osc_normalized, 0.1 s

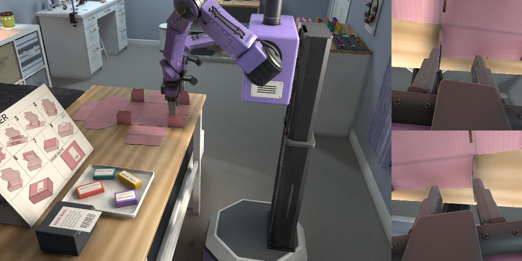R 427 -181 91, -1 23 -97, 7 -97 -23, 50. L 412 15 90, 2 -22 -97, 7 -97 22, 50. Base. Camera 91 1316 750, 15 -85 -50, -98 -18 1

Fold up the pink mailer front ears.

[-0.005, 0.061, -0.043, 0.026, -0.002, 0.002, -0.07, 0.004, -0.061, -0.040, -0.029, -0.001, 0.000, -0.07, 0.000, 0.000, 0.000]
